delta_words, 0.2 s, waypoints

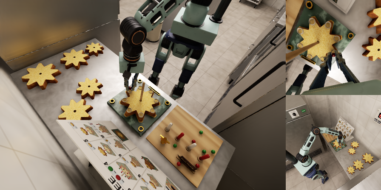R -4 521 398, 0 100 0, -99 0 -11, 15. Base. Camera 608, 9 82 56, 99 -11 0

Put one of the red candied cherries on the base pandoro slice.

R down 1 tipaway 0 close 1
